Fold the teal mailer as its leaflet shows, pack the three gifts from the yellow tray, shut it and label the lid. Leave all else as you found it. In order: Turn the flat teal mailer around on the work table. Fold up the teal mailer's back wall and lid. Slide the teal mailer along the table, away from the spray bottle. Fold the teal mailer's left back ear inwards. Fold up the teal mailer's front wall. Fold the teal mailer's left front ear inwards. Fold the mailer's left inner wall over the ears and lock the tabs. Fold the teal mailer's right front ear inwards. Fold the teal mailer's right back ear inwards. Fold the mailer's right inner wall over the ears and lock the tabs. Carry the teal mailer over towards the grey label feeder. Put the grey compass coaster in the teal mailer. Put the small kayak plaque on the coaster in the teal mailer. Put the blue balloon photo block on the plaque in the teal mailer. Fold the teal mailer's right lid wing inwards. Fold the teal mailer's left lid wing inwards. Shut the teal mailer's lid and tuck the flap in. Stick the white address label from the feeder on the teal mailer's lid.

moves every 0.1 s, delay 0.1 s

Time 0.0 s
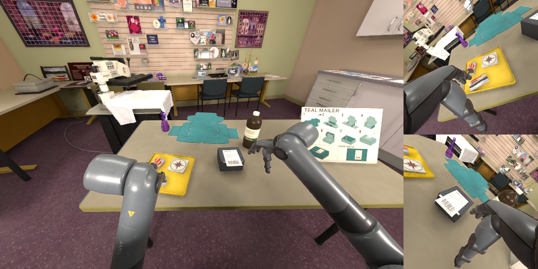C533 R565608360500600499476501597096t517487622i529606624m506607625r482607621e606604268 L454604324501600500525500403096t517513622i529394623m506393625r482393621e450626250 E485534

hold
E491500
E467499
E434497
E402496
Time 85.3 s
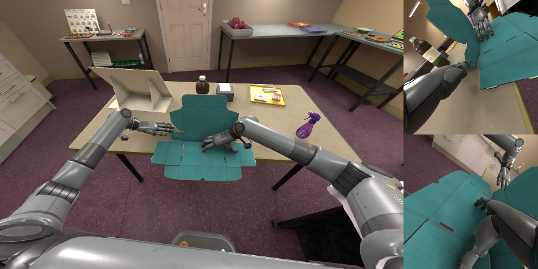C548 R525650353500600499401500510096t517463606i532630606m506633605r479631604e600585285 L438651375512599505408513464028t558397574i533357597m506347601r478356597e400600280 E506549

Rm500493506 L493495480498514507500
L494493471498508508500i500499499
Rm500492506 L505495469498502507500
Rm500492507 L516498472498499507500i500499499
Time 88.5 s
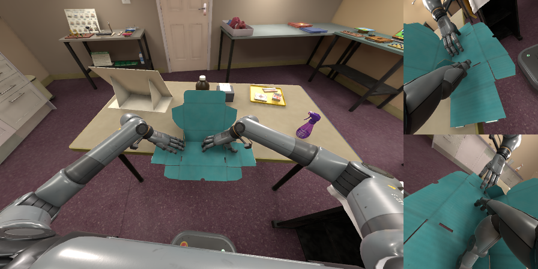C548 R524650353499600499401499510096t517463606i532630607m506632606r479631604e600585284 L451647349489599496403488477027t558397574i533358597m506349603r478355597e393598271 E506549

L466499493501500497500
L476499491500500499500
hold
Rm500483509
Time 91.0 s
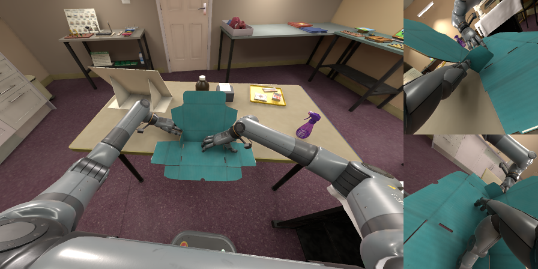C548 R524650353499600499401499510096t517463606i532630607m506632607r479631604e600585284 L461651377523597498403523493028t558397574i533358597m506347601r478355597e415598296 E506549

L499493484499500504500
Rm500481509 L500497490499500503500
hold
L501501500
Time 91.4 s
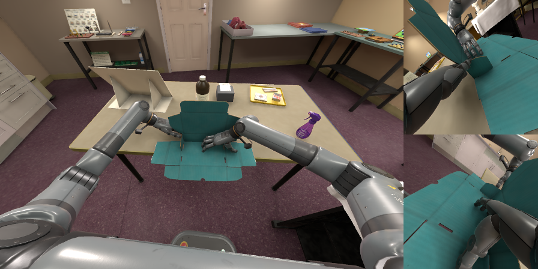C548 R524650353498600499400499510096t517463606i532630607m506631607r479631604e600585284 L460647372517599498402517493028t558397574i533357597m506347601r478355597e409599290 E506549

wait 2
Rm500480509
hold
Rt499504503 L501502502
L501505508i500499498
L502508515
L502509519i500500499
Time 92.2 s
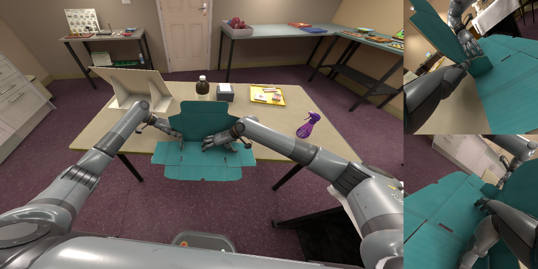C548 R524650353499600500401499510096t517463606i532630607m506631607r479631604e600585284 L460648373517598498402517493028t558397574i533357596m506347601r478355597e410599291 E506549

L498508518500499500500i500500501
L482505508501496501500t499500500
L466502497502492502500
L459500490502490503500i500501500
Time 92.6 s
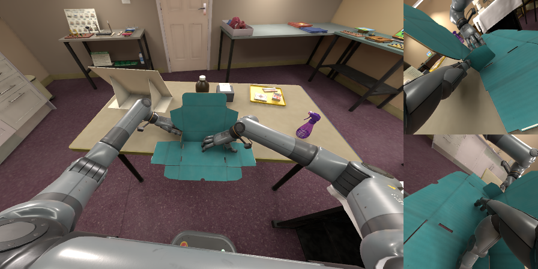C548 R524650353498600499401499510096t517463606i532630607m506631607r479631604e600585284 L457651378517599499402517491029t558397574i533356596m506347601r478355597e412597295 E506549

L462500486501491504500i500501500
Rm500480508 L472500476500494505500e471500468
L482500467499496506500
L488500463498498506500
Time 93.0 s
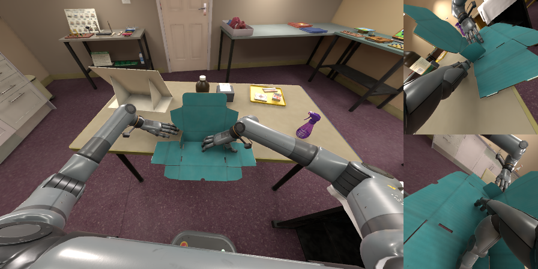C548 R524650353498600499401498510096t517463606i532630607m506631607r479631604e600585284 L442650371511599503403512479028t558397574i533358596m506347601r478355597e400598282 E506549

L490500465498498506500
L495501479
L499501494
hold
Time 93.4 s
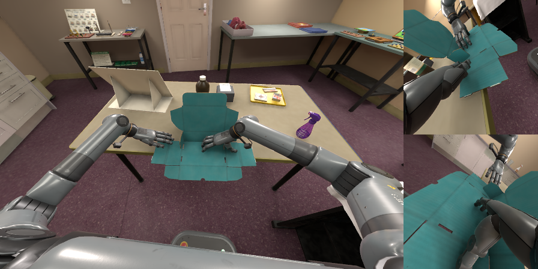C548 R524650353498600500401499510096t517463606i532630607m506631607r479631604e600585284 L437649356503600502403504476028t558397574i533358596m506347601r478355597e391598269 E506549

Rm500481509
L501502499
L501502481500500498500
Rm500482509 L502501461500500496500
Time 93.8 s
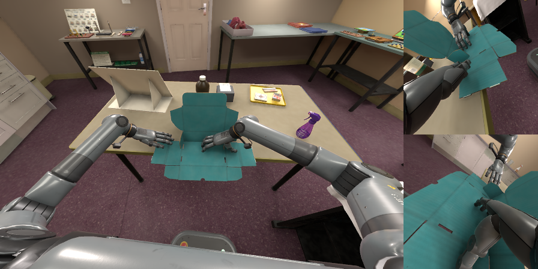C548 R524650353498600499401498510096t517463606i532630607m506631607r479631604e600585284 L437649355504600501403504476028t558397574i533358596m506347601r478355597e391598268 E506549

Rt500504504 L502501451501500496500
L503501451501500495500
L506503452501500494500
Rm500482508 L507505453501500493500
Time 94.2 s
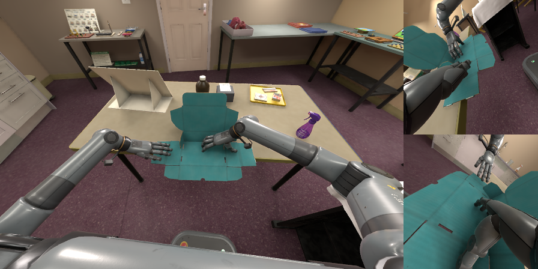C548 R524650353498600500401498510096t517463606i532630607m506631608r479631604e600585284 L438648335510599503404511476028t558397574i533358596m506347601r478355597e386597248 E506549

L510508453502499490500
L514510454503498488500
L516512454503497487500
L516514456503497486500
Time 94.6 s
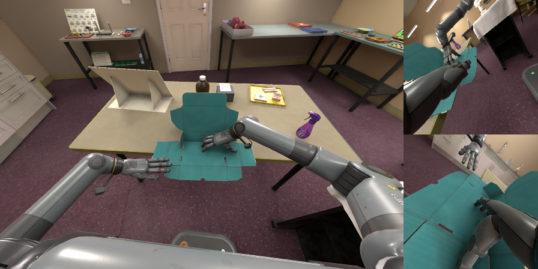C548 R524650353498600499401498510096t517463606i532630607m506631608r479631604e600585284 L443650314525597508407526474028t558397574i533358596m506347601r478355597e388596224 E506549

L520519464503499486500
L526525473502501487500
Rt501504504 L531532486501504489500
Rm500483508 L533536498502505491500
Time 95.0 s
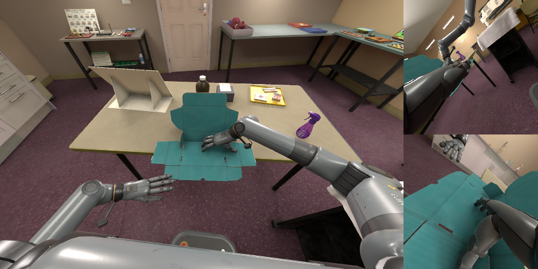C548 R524650353498600500401498510096t517463606i532630607m506631608r479631604e600585284 L453658297544589514415546474028t558397574i533358596m506347601r478355597e399598207 E506549

L535537503502505491500
L534537503501505492500
L534537502501505492500
L535534505501505492500
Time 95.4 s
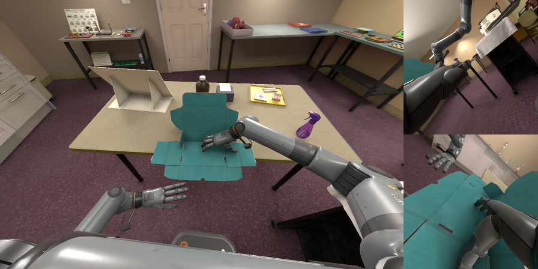C548 R524650353498600500400498510096t517463606i532630607m506631608r479631604e600585284 L468673296557581513421558482028t558397574i533358596m506347601r478355597e407609213 E506549

L536520517500504494500
Rt500505504 L537505530498504495500
L536497535497503496500
L532493532497503497500
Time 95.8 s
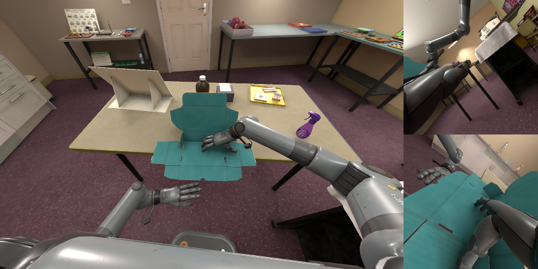C548 R524650353498600500401498510096t517463606i532630607m506631608r479631604e600585284 L485682302566575509426567487028t558397574i533358596m506347601r478355597e416619227 E506549

L519487519
L506482507499500500500
L499480499499499502500
Rm500484508 L498480496499500503500
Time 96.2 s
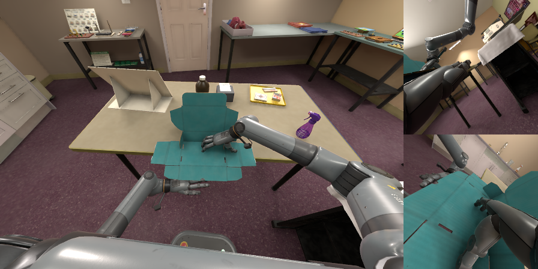C548 R524650353498600499400498510096t517463606i532630607m506631607r479631604e600585284 L494676311568573505428568487028t558397574i533358596m506347601r478355597e418621235 E506549

L497480495499500504500
L496479496499500506500
L496478498499500507500r500499499
L497477501499500508500r500497496
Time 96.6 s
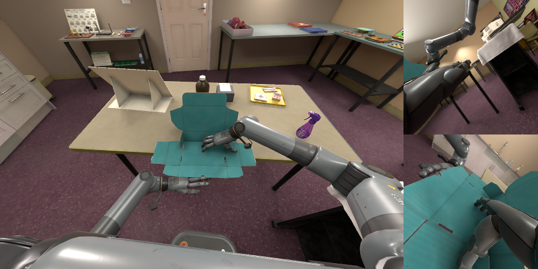C548 R524650353498600499401498510096t517463606i532630607m506631608r479631604e600585284 L492668308562578503423562486028t558397574i533358596m506347602r478357599e412618230 E506549

L498476504499500508500r499496494
L498477507500500508500r500497496
L497478510500500509500r500497496
L497479513499499510500
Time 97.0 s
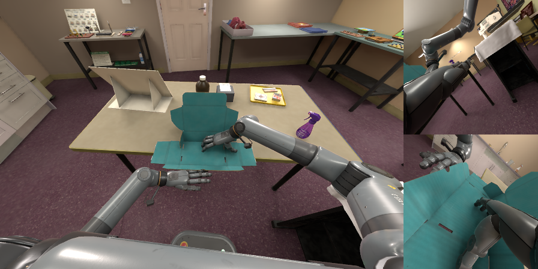C548 R524650353498600499401499510096t517463606i532630607m506631608r479631604e600585284 L491658309552585502416552485028t558397574i533358596m506347601r479360602e407615231 E506549

Rm500484507 L497482516498499511500r499494492
L497485519498498512500r499492490
L497487521498498514500r499492489
L496488522498498516500r499491488
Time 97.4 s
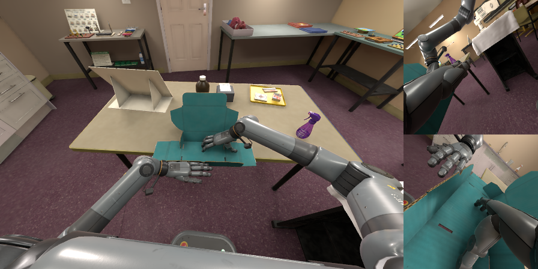C548 R524650353498600500401499510096t517463606i532630607m506631607r479631604e600585284 L489651314536593500408536484028t558397574i533358596m506347601r479363605e403614239 E506549

Rt501505504 L496490522498498517500r499491488
Rm500485508 L496493520499498519500r499492488
L497495518499498519500r499493488
L498496517499499518500r499493487
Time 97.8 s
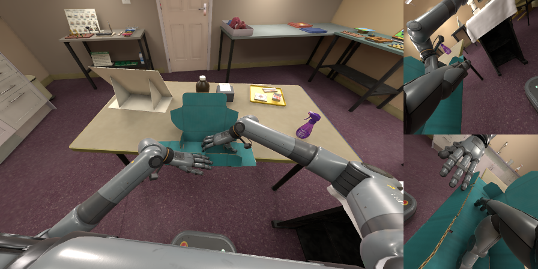C548 R524650353499600500401499510096t517463606i532630607m506631607r479631604e600585284 L487646321511599498402510483028t558397574i533358596m506347601r478357599e402612254 E506549

L499498515498499519500r499493487
L500499513497499519500r500497493
L501502512496498519500r500500499
L502506511496498519500
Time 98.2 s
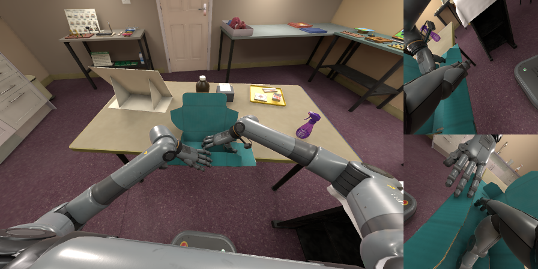C548 R524650353499600500401499510096t517463606i532630607m506631607r479631604e600585285 L486643326484599498403484484028t558397574i533358596m506347601r477348584e405610270 E506549

L502509509496497514500r500503505
L501511508r501503507
R504515498t502505504m500486507 Lr501504508
L500512507494497508500r501505509
